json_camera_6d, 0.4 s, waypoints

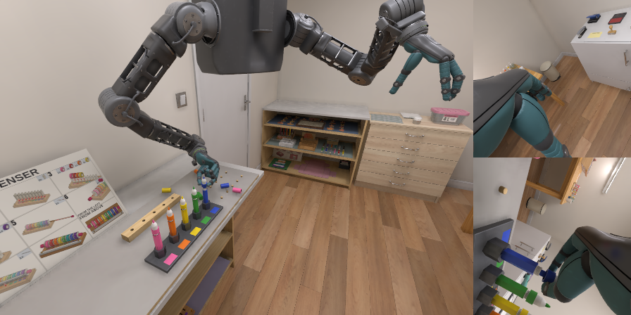R -122 97 806, -18 66 -73, 98 14 -13, 7, tips 15 31 124, 15 63 125, 7 44 65, -10 42 58. L 475 -170 554, 1 90 43, -56 -35 75, 96, tips 15 12 123, 21 -106 124, 4 -106 125, -13 -107 122. Base. Camera 570, -1 -90 -43
{"right": {"position": [-0.122, 0.097, 0.806], "rotation": [-0.017, 0.737, 0.675, 0.983, 0.137, -0.125], "gripper": 0.007, "thumb": [0.015, 0.031, 0.124], "index": [0.015, 0.063, 0.125], "middle": [0.007, 0.044, 0.065], "ring": [-0.010, 0.042, 0.058]}, "left": {"position": [0.475, -0.170, 0.554], "rotation": [-0.826, 0.253, -0.504, -0.564, -0.351, 0.748], "gripper": 0.096, "thumb": [0.015, 0.012, 0.123], "index": [0.021, -0.106, 0.124], "middle": [0.004, -0.106, 0.125], "ring": [-0.013, -0.107, 0.122]}, "base": [0.000, 0.000, 0.000]}

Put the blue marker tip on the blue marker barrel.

{"right": {"position": [-0.121, 0.105, 0.810], "rotation": [-0.023, 0.733, 0.680, 0.982, 0.143, -0.121], "gripper": 0.000, "thumb": [0.015, 0.036, 0.123], "index": [0.016, 0.058, 0.123], "middle": [0.007, 0.044, 0.064], "ring": [-0.010, 0.042, 0.058]}, "left": {"position": [0.475, -0.170, 0.554], "rotation": [-0.826, 0.253, -0.504, -0.564, -0.351, 0.748], "gripper": 0.096, "thumb": [0.015, 0.012, 0.123], "index": [0.021, -0.106, 0.124], "middle": [0.004, -0.106, 0.125], "ring": [-0.013, -0.107, 0.122]}, "base": [0.000, 0.000, 0.000]}
